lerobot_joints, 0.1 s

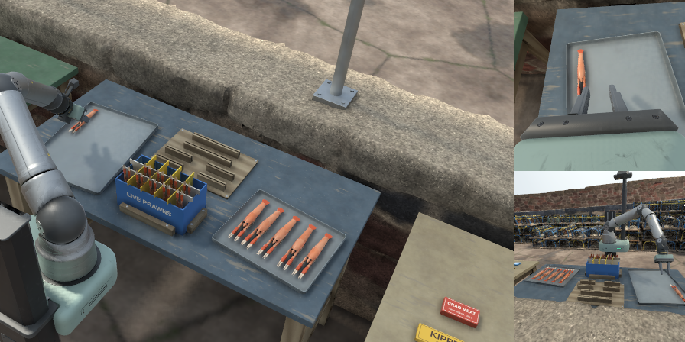R joints -67 60 -34 84 -1 13 52, 601 437 104, 63 6 -77, 8 -100 -1, 36. Torso joints 581. Base. Camera -639 -761 1401, 69 27 -67, 45 -88 11
{"j1.pos": -66.7, "j2.pos": 59.8, "j3.pos": -33.8, "j4.pos": 84.3, "j5.pos": -1.4, "j6.pos": 13.1, "j7.pos": 52.3, "grip.pos": 32, "t1.pos": 580.7, "forward.pos": 0.0, "left.pos": 0.0, "turn_left.pos": 0.0}

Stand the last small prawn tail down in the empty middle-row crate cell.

{"j1.pos": -74.0, "j2.pos": 70.5, "j3.pos": -43.5, "j4.pos": 78.6, "j5.pos": 1.2, "j6.pos": 10.0, "j7.pos": 60.5, "grip.pos": 32, "t1.pos": 580.9, "forward.pos": 0.0, "left.pos": 0.1, "turn_left.pos": 0.0}
